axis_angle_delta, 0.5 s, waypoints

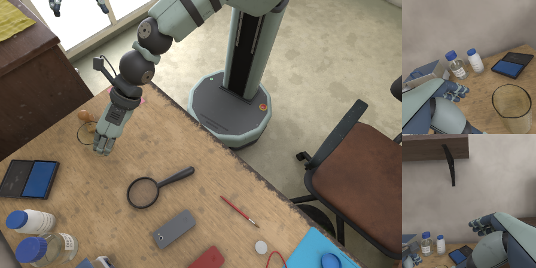R 513 -182 315, 58 64 -51, 81 -51 29, 81, tips 13 -10 103, 18 89 104, 3 90 105, -11 90 102. L 674 -28 136, 11 -37 -92, -96 -28 0, 81, tips 13 10 103, 18 -89 104, 3 -89 105, -11 -90 102. Camera 751 316 652, -36 -26 -90, -57 82 0

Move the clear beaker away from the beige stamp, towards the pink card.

right position: 0.0 0.0 0.0; rotation: -0.82 -0.46 0.33 0.1
left position: 2.6 -5.5 -1.0; rotation: -0.01 -0.01 -1.00 18.4
